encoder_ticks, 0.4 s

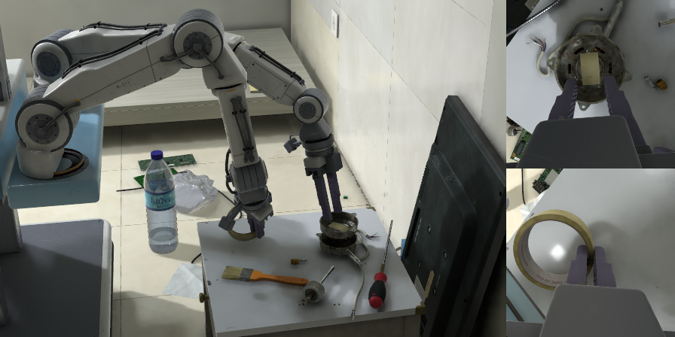R joints 7 57 113 81 32 -121, 689 -106 41, 13 51 -85, 60 -72 -34, 7. L joints -27 74 46 6 47 -22, 853 -128 87, 17 -17 -97, -71 -71 0, 31. Torso joints 297. Camera 475 -1714 996, 11 89 -44, 99 -14 -2
2126,2693,3338,2975,2412,676,7,1741,2885,2574,2117,2581,1803,31,297

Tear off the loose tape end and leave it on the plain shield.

2035,2667,3319,2735,2267,1000,6,1811,2691,2887,2157,2472,1694,31,297
